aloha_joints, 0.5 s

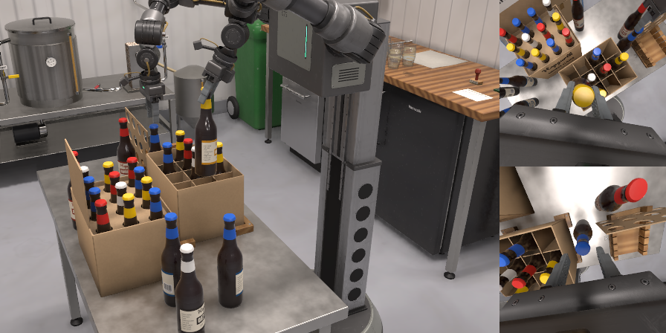R joints 102 32 -122 102 -63 5 -25, 524 -267 299, 0 0 -100, 4 -100 0, 50. L joints 121 5 -109 131 -62 -12 -10, 440 23 445, 40 -19 -90, -67 -73 -14, 31. Torso joints 896. Base. Camera 980 1502 988, -38 -81 -44, -91 42 0
[2.118, 0.091, -1.900, 2.283, -1.082, -0.207, -0.174, 0.28, 1.788, 0.565, -2.132, 1.772, -1.099, 0.095, -0.433, 0.46, 0.896, 0.000, 0.000, 0.000]

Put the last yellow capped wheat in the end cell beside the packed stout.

[2.069, 0.064, -1.941, 2.319, -1.101, -0.299, -0.132, 0.01, 1.789, 0.567, -2.132, 1.777, -1.099, 0.092, -0.430, 0.46, 0.896, 0.000, 0.000, 0.000]
